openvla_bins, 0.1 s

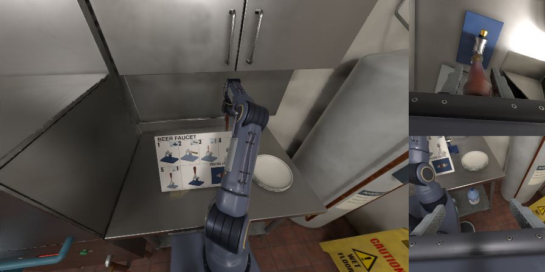R 326 358 23, 8 -14 99, 100 7 -7, 110. L 146 -90 843, 0 74 67, 30 64 -71, 46. Base. Head 84 42. Camera 707, 0 -74 -67

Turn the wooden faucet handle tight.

128 128 128 128 128 128 255 128 128 128 129 111 113 14 128 128 128 128 128
